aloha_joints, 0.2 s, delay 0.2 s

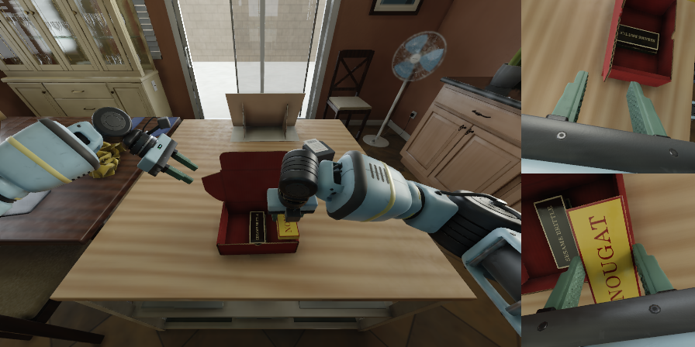R joints 100 25 -76 109 64 -99 77, 490 -72 137, 21 -1 -98, 2 -100 1, 55. L joints 106 48 -72 82 116 -73 -60, 589 208 214, 3 -67 -74, -100 -3 -2, 45. Torso joints 389. Base. Head 0 42. Camera 204 0 559, 74 0 -67, 0 -100 0
[1.842, 0.844, -1.258, 1.424, 2.023, -1.283, -1.054, 0.41, 1.750, 0.436, -1.331, 1.903, 1.118, -1.724, 1.353, 0.50, 0.389, 0.000, 0.000, 0.000, 0.001, 0.733]

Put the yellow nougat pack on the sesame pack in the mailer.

[1.842, 0.844, -1.258, 1.425, 2.023, -1.282, -1.053, 0.41, 1.747, 0.198, -1.389, 1.620, 1.051, -1.655, 1.324, 0.48, 0.389, 0.000, 0.000, 0.000, -0.001, 0.734]
